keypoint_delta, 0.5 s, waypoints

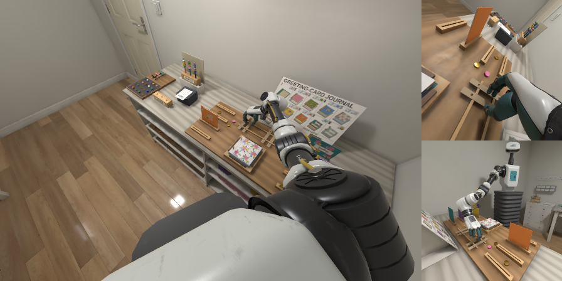R 245 670 608, 0 100 0, -77 0 64, 26, tips 15 27 125, 24 67 126, 7 67 125, -10 40 66, -22 39 60. Base. Head -25 55. Camera 733, 0 82 57, 100 0 0

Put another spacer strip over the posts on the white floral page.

R501524496496500504503500498t500500500i500500500m500500500r500500500l501500500 B500500500
